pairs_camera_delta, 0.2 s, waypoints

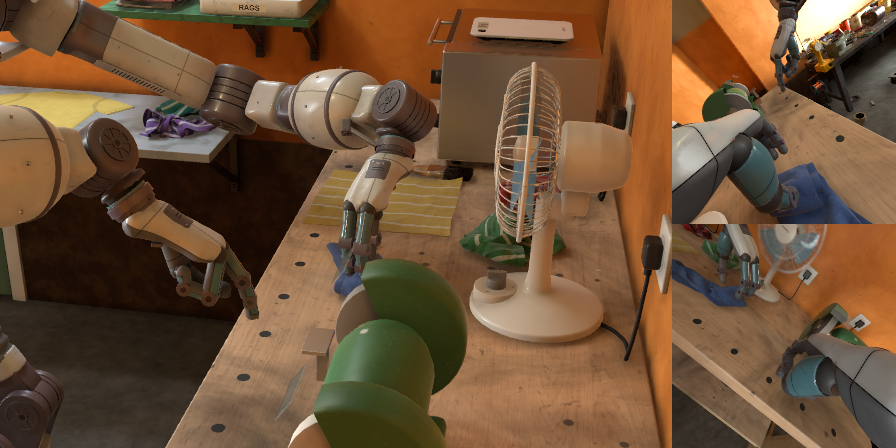R -195 122 1316, -2 94 34, 100 5 -8, 0, tips 45 96 117, 40 136 149, 7 50 80. L 44 54 1542, -5 95 30, 32 -27 91, 58, tips 21 -19 153, 30 -97 154, 6 -97 155. Base. Camera 1614, 1 -91 -42

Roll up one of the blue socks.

R: position x=+0 y=+0 z=+0 thumb thumb_x=+0 thumb_y=+0 thumb_z=+0 index index_x=+0 index_y=+0 index_z=+0 middle middle_x=+0 middle_y=+0 middle_z=+0 | L: position x=+1 y=+2 z=+0 rotation rx=+1.5 ry=+1.2 rz=-0.2 grip=+5 thumb thumb_x=+1 thumb_y=+2 thumb_z=+0 index index_x=+0 index_y=-3 index_z=+0 middle middle_x=+0 middle_y=-1 middle_z=+0 | base forward=+0 left=+0 turn_left=+0.0
